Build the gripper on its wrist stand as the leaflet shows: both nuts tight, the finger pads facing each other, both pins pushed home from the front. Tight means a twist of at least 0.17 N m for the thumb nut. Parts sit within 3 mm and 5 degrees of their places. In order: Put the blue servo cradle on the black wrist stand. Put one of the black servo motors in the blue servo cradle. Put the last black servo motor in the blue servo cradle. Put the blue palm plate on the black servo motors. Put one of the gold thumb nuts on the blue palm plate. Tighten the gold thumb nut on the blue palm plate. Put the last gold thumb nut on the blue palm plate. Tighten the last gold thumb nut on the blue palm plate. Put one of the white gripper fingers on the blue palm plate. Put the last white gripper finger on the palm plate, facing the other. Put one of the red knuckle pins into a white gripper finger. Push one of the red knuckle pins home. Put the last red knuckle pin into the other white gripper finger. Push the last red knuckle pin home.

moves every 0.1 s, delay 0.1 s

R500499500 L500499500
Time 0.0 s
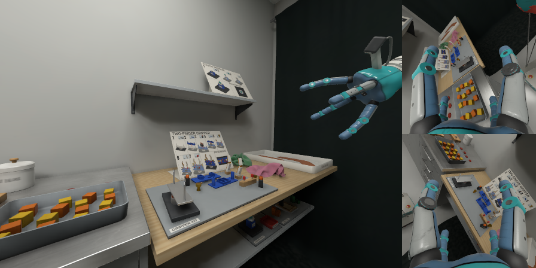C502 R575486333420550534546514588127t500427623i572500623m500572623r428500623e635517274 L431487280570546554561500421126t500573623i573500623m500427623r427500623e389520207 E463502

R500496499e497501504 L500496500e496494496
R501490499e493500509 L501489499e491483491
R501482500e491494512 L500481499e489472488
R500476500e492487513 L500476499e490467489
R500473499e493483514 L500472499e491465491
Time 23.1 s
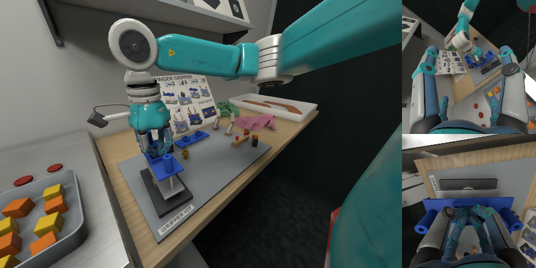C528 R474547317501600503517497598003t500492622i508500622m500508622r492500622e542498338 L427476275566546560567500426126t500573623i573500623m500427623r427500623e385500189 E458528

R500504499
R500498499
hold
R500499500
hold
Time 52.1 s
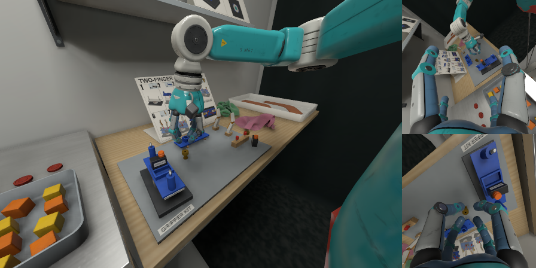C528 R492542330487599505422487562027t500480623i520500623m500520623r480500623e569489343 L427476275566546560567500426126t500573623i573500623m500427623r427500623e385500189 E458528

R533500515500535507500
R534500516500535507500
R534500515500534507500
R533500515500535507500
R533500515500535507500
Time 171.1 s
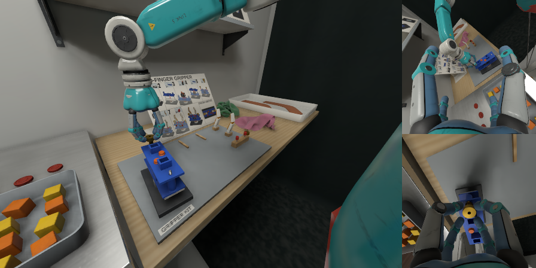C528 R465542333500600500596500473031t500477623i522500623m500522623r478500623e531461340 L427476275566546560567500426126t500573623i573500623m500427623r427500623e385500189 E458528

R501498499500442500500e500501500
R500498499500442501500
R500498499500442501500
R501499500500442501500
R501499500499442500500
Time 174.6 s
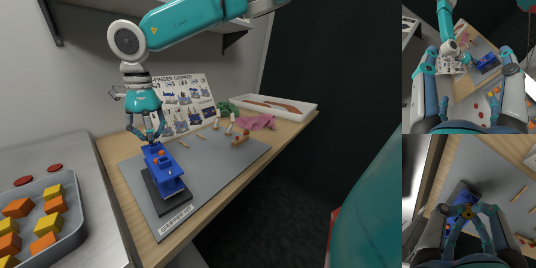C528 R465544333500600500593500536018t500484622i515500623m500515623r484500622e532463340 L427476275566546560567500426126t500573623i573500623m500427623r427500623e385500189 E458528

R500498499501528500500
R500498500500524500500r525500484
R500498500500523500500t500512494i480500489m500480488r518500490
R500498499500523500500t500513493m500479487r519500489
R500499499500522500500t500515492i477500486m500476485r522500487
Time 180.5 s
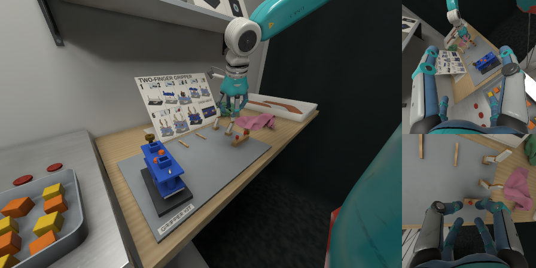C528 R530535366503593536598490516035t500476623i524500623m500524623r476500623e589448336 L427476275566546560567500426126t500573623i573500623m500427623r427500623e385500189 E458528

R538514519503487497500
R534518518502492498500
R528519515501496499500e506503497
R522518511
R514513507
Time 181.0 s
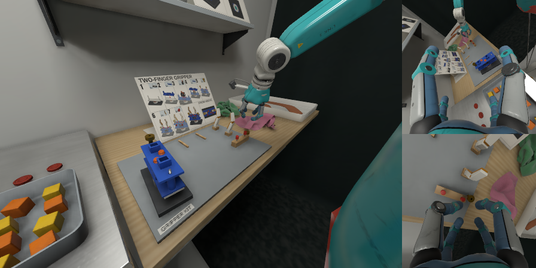C528 R550544377499591541591484537035t500476623i524500623m500524623r476500623e601450330 L427476275566546560567500426126t500573623i573500623m500427623r427500623e384500189 E458528

R510509504
R505503502
hold
hold
hold
hold
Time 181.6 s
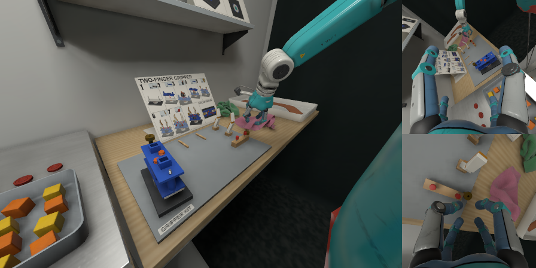C528 R555549379499591541591484537035t500476623i524500623m500524623r476500623e602452330 L427476275566546560567500426126t500573623i573500623m500427623r427500623e385500189 E458528

hold
hold
hold
R500499500
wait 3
R500501501497500500500
R500504504493500500500
R500509508488500500500
R500513512483499499500
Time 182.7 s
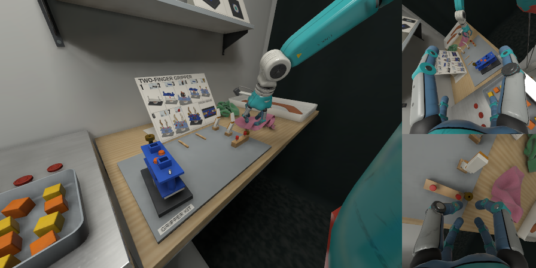C528 R555550380499593537591486538035t500476623i524500623m500524623r476500623e600452331 L427476275566546560567500426126t500573623i573500623m500427623r427500623e385500189 E458528

R499516514480499500500
R498517513480500500500
R498517510484500501500
R498515507489500501500
R500510503494500500500
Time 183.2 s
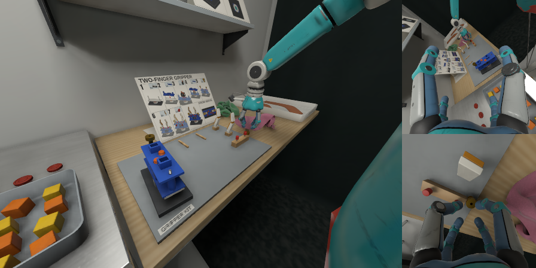C528 R554559387500600505591498541035t500476623i524500623m500524623r476500623e587459339 L427476275566546560567500426126t500573623i573500623m500427623r427500623e385500189 E458528

R500506500
hold
R501500499500500501500
hold
hold
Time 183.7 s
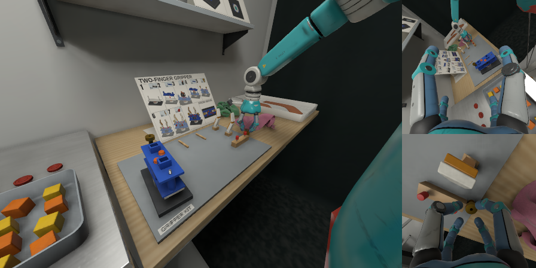C528 R554563388500600500591500541035t500476623i524500623m500524623r476500623e584463341 L427476275566546560567500426126t500573623i573500623m500427623r427500623e385500189 E458528

R500498500
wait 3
R501500500
R502501500
R503503501
R503505501
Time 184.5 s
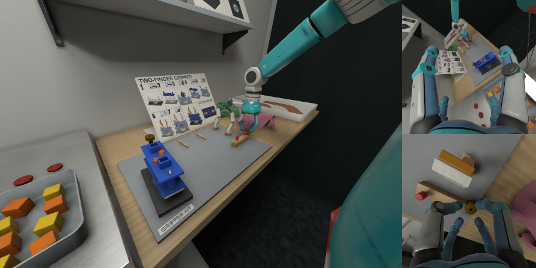C528 R555563388500600500591501541035t500476623i524500623m500524623r476500623e584463341 L427476275566546560567500426126t500573623i573500623m500427623r427500623e385500189 E458528

R503508501
R502509500
R500507500
R500504500
R501501499
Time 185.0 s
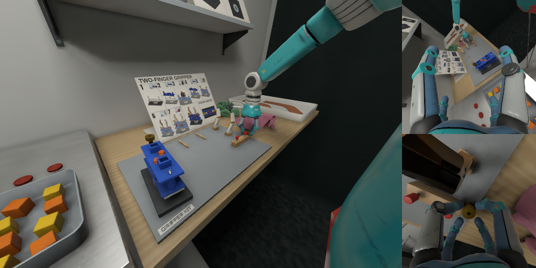C528 R555568389500600500591500541035t500476623i524500623m500524623r476500623e582467342 L427476275566546560567500426126t500573623i573500623m500427623r427500623e385500189 E458528

hold
hold
Rt500504500i496500500m500496500r504500500
Rt500505500i495500500m500495500r505500500
Rm500495500
Rt500505500i495500500m500495500r505500500
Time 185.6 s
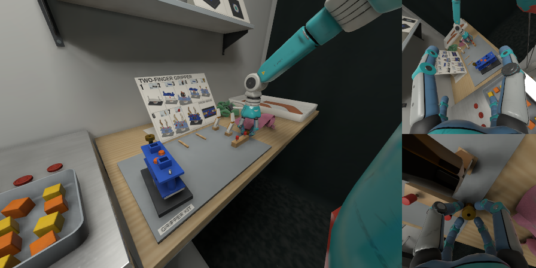C528 R555568389500600500591500541030t500478623i522500623m500522623r478500623e582467342 L427476275566546560567500426126t500573623i573500623m500427623r427500623e385500189 E458528

Rt500505500i495500500m500495500r505500500
Rt500506500i495500500m500495500r505500500
Rt500506500i497500500m500499500r501500500
Rt500505498i495500498m500494498r506500498
Rt500512493i484500491m500483491r516500491
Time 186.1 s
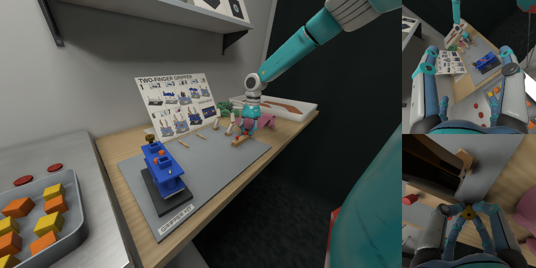C528 R555568389499600500591501541023t500482625i518500624m500518624r482500624e582467342 L427476275566546560567500426126t500573623i573500623m500427623r427500623e385500189 E458528

Rt500518489i475500485m500474484r525500485
Rt500520487i473500482m500472481r527500482
R501499499t500519489i474500484m500474483r526500484
R501498499
R501496499
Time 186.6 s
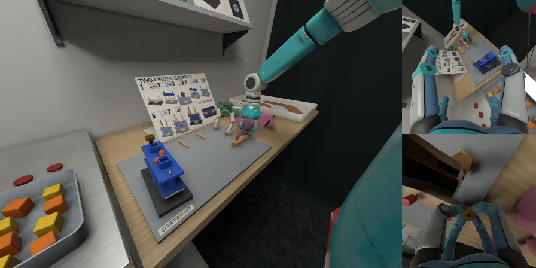C528 R555568389499600500591501541018t500484623i516500622m500515623r485500622e582467342 L427476275566546560567500426126t500573623i573500623m500427623r427500623e385500189 E458528

R501493499
R501489499
R501486499
R500485499t500513493i481500490m500481490r518500490
R500485500i482500490e501490499
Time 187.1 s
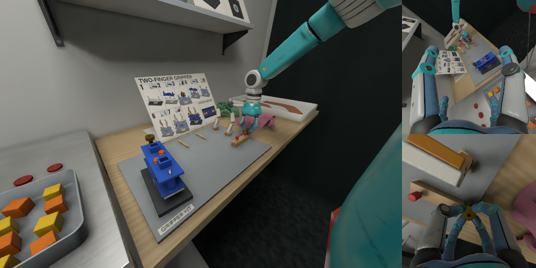C528 R556565389500600500591500541018t500484623i516500622m500515623r485500622e584465341 L427476275566546560567500426126t500573623i573500623m500427623r427500623e385500189 E458528

R500487500
R500491500
R501495499
hold
hold
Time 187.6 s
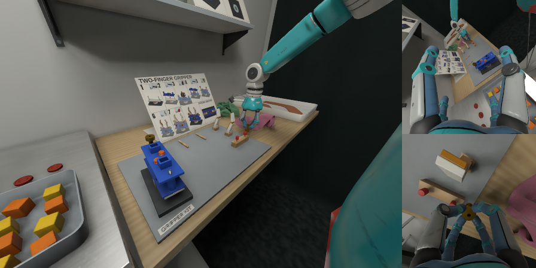C528 R555560389500600500591501541019t500484623i516500623m500516623r484500622e585461340 L427476275566546560567500426126t500573623i573500623m500427623r427500623e385500189 E458528

hold
hold
R500493500
R500485500
R501474499
R501465499500499500500
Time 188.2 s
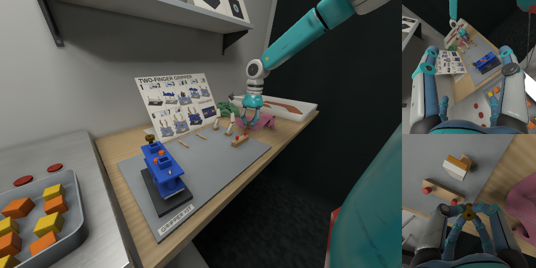C528 R555556389500600500591501541019t500484623i516500623m500516623r484500622e585460340 L427476275566546560567500426126t500573623i573500623m500427623r427500623e385500189 E458528

R499460496500497499500
R496460493500494499500
R491466488500487500500
R486476482500481500500
R481487476500475500500
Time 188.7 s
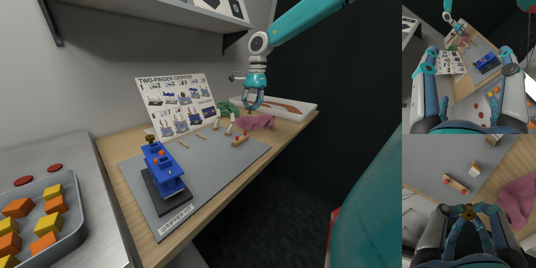C528 R552537385500600500584500554019t500484623i516500623m500516623r484500622e592451335 L427476275566546560567500426126t500573623i573500623m500427623r427500623e385500189 E458528

R477494471500471500500
R476498469500469500500e498495499
R475498469500468500500e495495501
R475498468499467500500e494497502
R475499468499467500500e493498503
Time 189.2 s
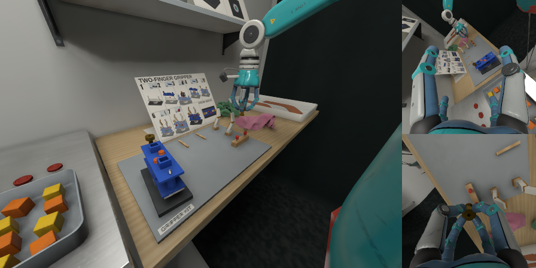C528 R539535369500600500541500591019t500484623i516500623m500516623r484500622e593448334 L427476275566546560567500426126t500573623i573500623m500427623r427500623e385500189 E458528

R475499469500468501500e490498504
R474499469500468501500
R474499468499468500500i481501490m500480489r518501491
R475499468499467500500
R475499468500468500500
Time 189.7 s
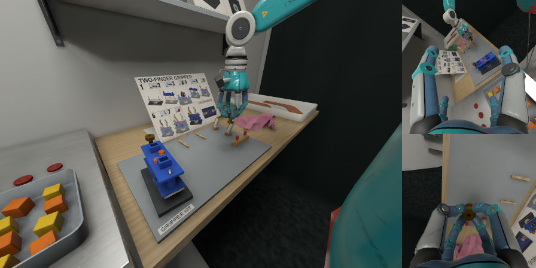C528 R524535352500600499480501598019t500484623i516500623m500516623r484500623e586447337 L427476275566546560567500426126t500573623i573500623m500427623r427500623e385500189 E458528

R475498468500468500500i481501489r518501490
R475498469499468500500i481501490r518501490e475497507
R474499468499467501500i481501490r518501490e472497506
R474499468500467501500i481501489r518501490
R475499469500468500500i481501489r518501490
